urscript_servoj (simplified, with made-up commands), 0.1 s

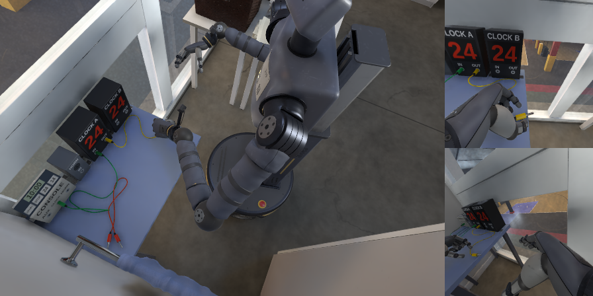R joints -16 19 23 106 79 -67 0, 417 -269 91, 5 81 -58, 100 -7 0, 96, tips 15 -12 123, 21 106 124, 4 106 125, -13 107 122, -28 104 102. L joints 32 39 -72 108 8 -40 99, 465 11 53, 2 -64 -77, -100 -3 0, 16, tips 15 -26 124, 15 -69 126, 6 -43 74, -10 -40 66, -21 -39 59. Torso joints 633. Base. Camera 232 559 1052, -2 -42 -91, -99 -14 9
right: servoj([-0.2729, 0.3322, 0.3988, 1.8548, 1.3774, -1.1647, -0.0053])
right: rq_move(0)
right: set_thumb([0.015, -0.012, 0.123])
right: set_index([0.021, 0.106, 0.124])
right: set_middle([0.004, 0.106, 0.125])
right: set_ring([-0.013, 0.107, 0.122])
right: set_little([-0.028, 0.104, 0.102])
left: servoj([0.5530, 0.6735, -1.2596, 1.8930, 0.1381, -0.6942, 1.7224])
left: rq_move(213)
left: set_thumb([0.015, -0.026, 0.124])
left: set_index([0.015, -0.069, 0.126])
left: set_middle([0.006, -0.043, 0.074])
left: set_ring([-0.010, -0.040, 0.066])
left: set_little([-0.021, -0.039, 0.059])
set_torso([0.633])
set_base([0.000, 0.000, 0.0000])

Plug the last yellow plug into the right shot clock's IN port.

left: servoj([0.5548, 0.6760, -1.2615, 1.8895, 0.1436, -0.6851, 1.7188])
left: set_thumb([0.015, -0.025, 0.124])
left: set_index([0.016, -0.069, 0.126])
set_base([0.000, 0.000, -0.0006])
